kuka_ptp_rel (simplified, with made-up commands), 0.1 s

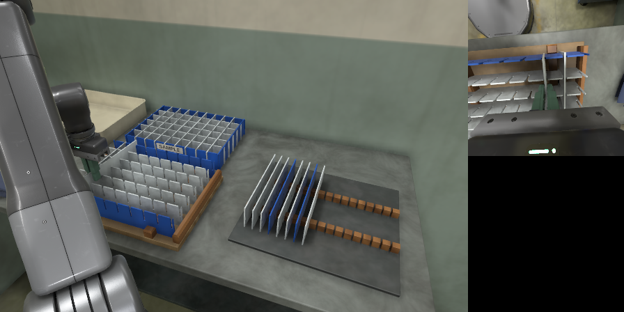R joints -51 45 84 0 51 50, 437 362 97, 0 1 -100, -1 100 1, 5. Torso joints 485. Base. Camera -76 -238 630, 78 29 -56, 35 -94 0

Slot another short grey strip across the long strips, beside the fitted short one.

GRIP(0.0)
